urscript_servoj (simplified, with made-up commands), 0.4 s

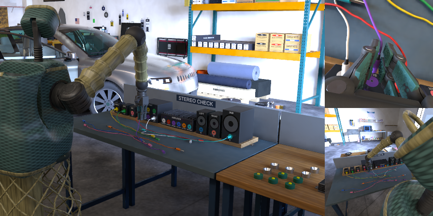R joints 126 6 22 89 -31 -45 43, 820 -92 65, -1 -1 -100, 19 98 -1, 11. Torso joints 669. Camera -1292 -1556 711, 83 51 -22, 53 -85 1
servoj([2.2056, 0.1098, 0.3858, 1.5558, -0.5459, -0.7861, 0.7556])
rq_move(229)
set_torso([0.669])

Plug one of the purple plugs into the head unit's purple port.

servoj([2.1967, 0.1083, 0.3897, 1.5316, -0.5420, -0.7920, 0.7476])
rq_move(254)
